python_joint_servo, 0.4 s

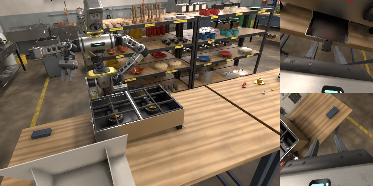R joints 97 51 -85 113 63 -101 -88, 498 -266 255, 47 -33 -82, -58 -82 0, 50. L joints 82 21 -127 105 10 -72 -59, 507 82 13, 82 0 -57, -1 -100 0, 51. Torso joints 484. Base. Camera 1593 -122 689, -83 26 -50, 33 94 -6
right.servo_j([1.689, 0.887, -1.481, 1.964, 1.097, -1.762, -1.542])
right.gripper.move(0.050)
left.servo_j([1.433, 0.366, -2.216, 1.826, 0.180, -1.259, -1.021])
left.gripper.move(0.051)
torso.move(0.484)
base.move(0.000, 0.000, 0.000)

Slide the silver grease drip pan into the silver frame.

right.servo_j([1.700, 0.882, -1.466, 1.955, 1.109, -1.777, -1.554])
left.servo_j([1.443, 0.367, -2.212, 1.818, 0.192, -1.247, -1.033])
torso.move(0.476)
